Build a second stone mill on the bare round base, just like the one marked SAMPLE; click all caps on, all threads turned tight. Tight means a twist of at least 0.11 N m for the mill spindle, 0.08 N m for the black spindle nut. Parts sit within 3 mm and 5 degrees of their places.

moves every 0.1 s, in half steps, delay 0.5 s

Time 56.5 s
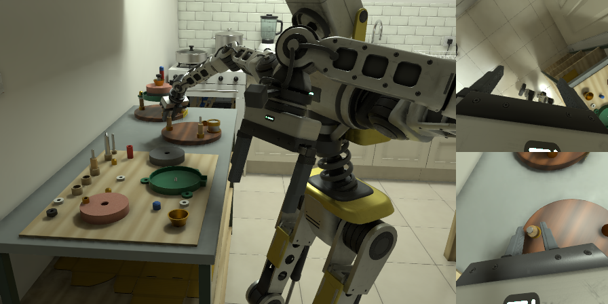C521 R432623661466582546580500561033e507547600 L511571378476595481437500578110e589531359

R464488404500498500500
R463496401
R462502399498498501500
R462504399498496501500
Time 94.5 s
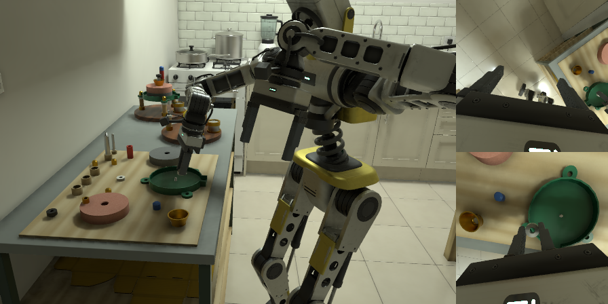C521 R463625520475596493472500596026e473579593 L517571425476595481438500579110e594531405

R499484606500526500500
R501484607500526500500
R504484608502526499500
R506484607502528499500
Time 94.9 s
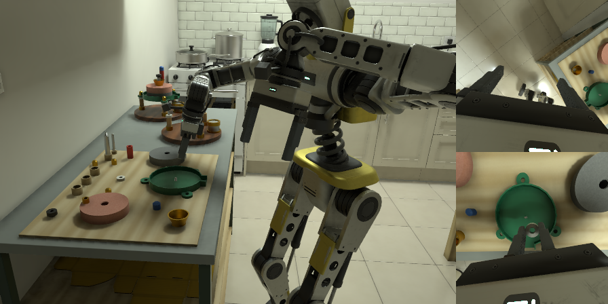C521 R461621546474596499495500600026e481571618 L517571425476595481438500579110e594531405

R509484604500528500500
R511484605500526500500
R516484606502526499500e593432539
R518484605502526499500
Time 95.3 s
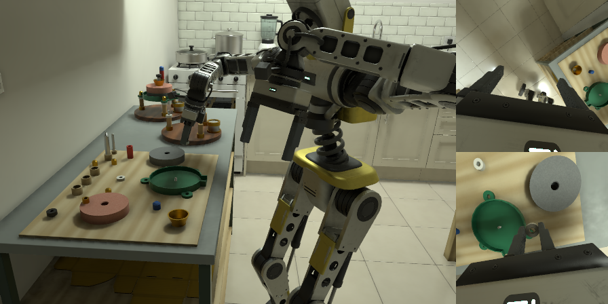C521 R461618566474596503512500599026e491562632 L517571425476595481438500579110e594531405

R518484605500526500500
R520484604500526500500
R523484603502524499500
R524488600502524499500
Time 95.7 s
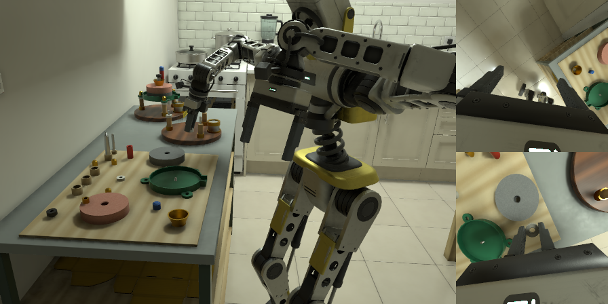C521 R464614592475596509535500594026e514543646 L517571425476595481438500579110e594531405

R523492596500524500500
R519498576500518500500e550486495
R515506554500512500500
R508510531502508499500
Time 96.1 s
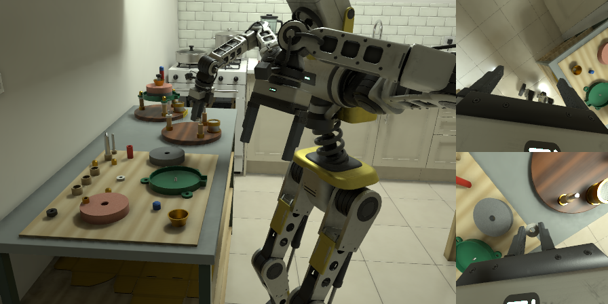C521 R468611612477596513550500586026e530533648 L517571425476595481438500579110e594531405

R503510514
hold
R500502500
hold
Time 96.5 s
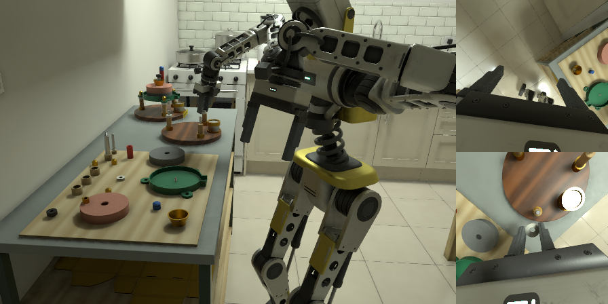C521 R473610630480596517563500578026e544527647 L517571425476595481438500579110e594531405

R500502500498500501500
hold
hold
R487502510
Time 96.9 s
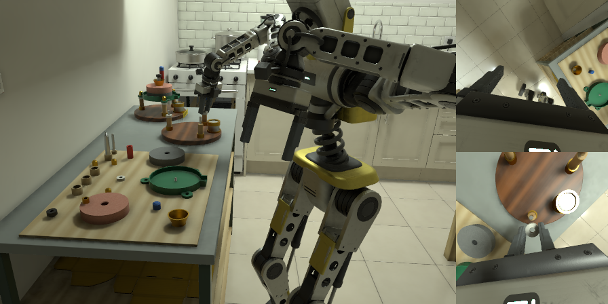C521 R474611634480596518565499576026e545526647 L517571425476595481438500579110e594531405

R476508520
R479516519
R490520513
R496518506
R498516501
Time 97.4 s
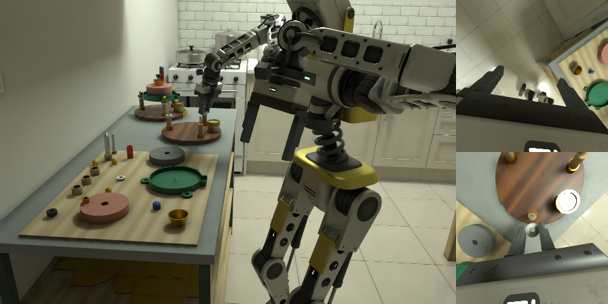C521 R474611634480596517565500576026e545526647 L517571425476595481438500579110e594531405

R499514498
R500512500
hold
R500502500
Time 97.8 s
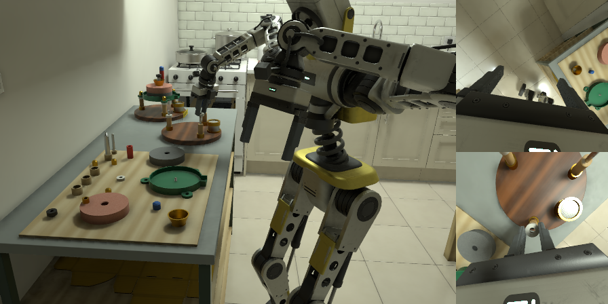C521 R470615637480596517565500576026e541528648 L517571425476595481438500579110e594531405

hold
hold
R500510500
R500520500
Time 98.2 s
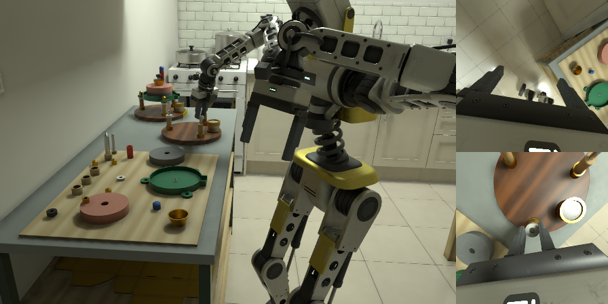C521 R469618637480596517565500576026e540529648 L517571425476595481438500579110e594531405

R500522500
R500520500
R500514500
R500508500500500500514
R500504500
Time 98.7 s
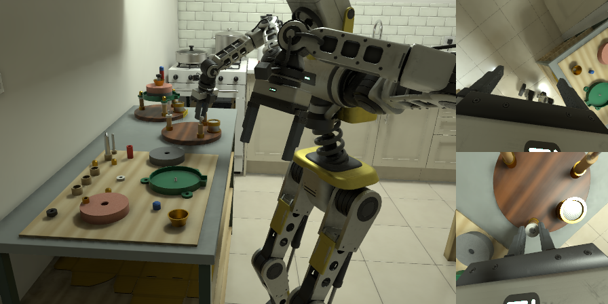C521 R469619637480596517565500576026e539529648 L517571425476595481438500579110e594531405

hold
hold
R500498500
R500482500
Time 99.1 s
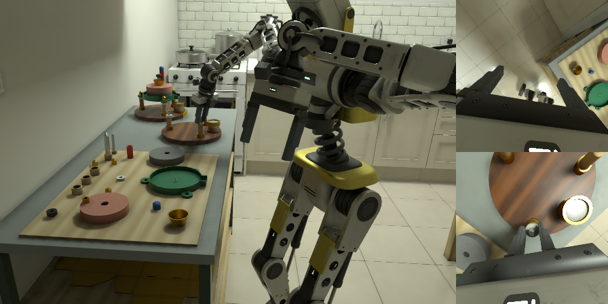C521 R469623637480596517565500576026e537530648 L517571425476595481438500579110e594531405

R500462500
R499452498
R494454491500500500503e516496498
R485464472e496508501
R471476449500498500500
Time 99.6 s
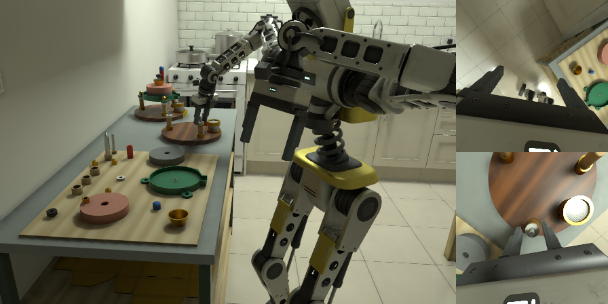C521 R469623637480596517565500576040e537530648 L517571425476595481438500579110e594531405

R459490428
R453504413500496500500
R451512408
R451516408500498500500
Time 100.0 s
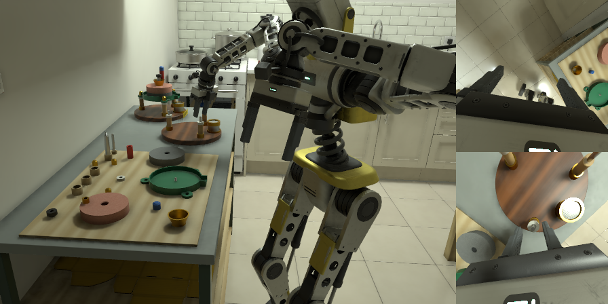C521 R469614637480596517565500576043e541528648 L517571425476595481438500579110e594531405

R451518408500498500500
R449518408500496500500
R451518408
R451518408500496500500
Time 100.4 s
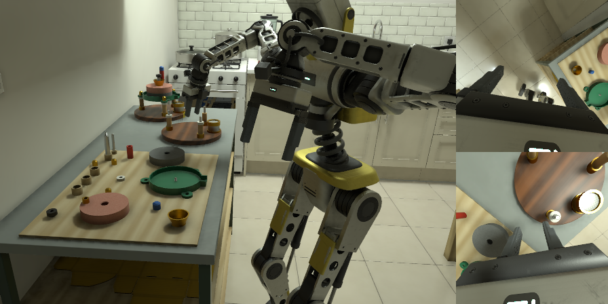C521 R461611622480596517563500577043e530533648 L517571425476595481438500579110e594531405

R451518410
R451520410498498501500
R449520408498496501500e430548427
R449518408
